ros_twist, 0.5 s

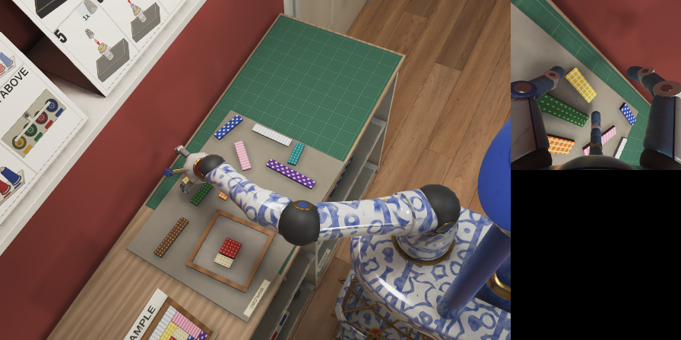R 739 83 67, 60 -22 -77, 8 -94 33, 101, tips 0 -59 147, 51 29 146, -51 30 147. Base. Camera 60 632 1447, 31 -39 -86, -87 -49 -9

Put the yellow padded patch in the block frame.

twist: {linear: {x: 0.022, y: -0.012, z: -0.016}, angular: {x: 0.02, y: -0.02, z: 0.03}}
gripper: {position: 0.102}
thumb: {thumb_x: 0.000, thumb_y: 0.000, thumb_z: 0.000}
index: {index_x: 0.000, index_y: 0.000, index_z: 0.000}
middle: {middle_x: 0.000, middle_y: 0.000, middle_z: 0.000}
cmd_vel: {linear: {x: 0.000, y: 0.000}, angular: {z: 0.000}}
